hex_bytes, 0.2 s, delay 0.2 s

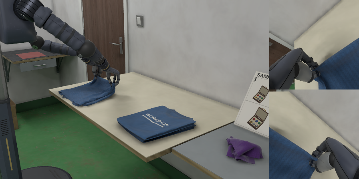R -156 611 1918, 2 100 1, 81 -2 58, 3, tips 13 34 124, 18 51 125, 3 52 125, -13 48 121, -28 49 109. L -278 610 2090, 2 100 1, -81 2 -58, 3, tips 17 -31 126, 24 -48 125, 5 -50 126, -13 -48 122, -28 -49 110. Base. Camera 1489, -1 32 95, 100 2 0

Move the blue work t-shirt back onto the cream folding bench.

80085A8887E37FD7FCFFF8008008008008008008008008008008008008008008007FE7A688782A7F1801FFF800800800800800800800800800800800800800800800800800800
